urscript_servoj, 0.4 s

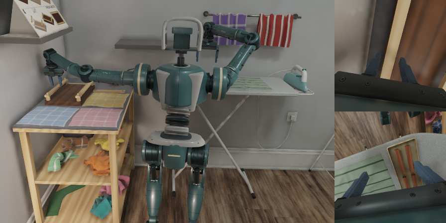R joints 144 34 -111 97 -46 97 -123, 389 -150 251, 0 0 -100, 0 100 0, 110. L joints 64 90 -30 31 -109 99 -55, 229 810 80, 21 2 -98, 10 -99 0, 44. Torso joints 243. Base. Camera -1487 -74 660, 92 8 -39, 10 -99 3
servoj([2.5051, 0.6012, -1.9443, 1.6889, -0.8115, 1.6977, -2.1519]) # right
rq_move(0) # right
servoj([1.1098, 1.5643, -0.5219, 0.5406, -1.9061, 1.7365, -0.9557]) # left
rq_move(153) # left
set_torso([0.243])
set_base([0.000, 0.000, 0.0000])

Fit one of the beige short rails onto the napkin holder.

servoj([1.0988, 1.5975, -0.5372, 0.6112, -1.8618, 1.7635, -0.9073]) # left
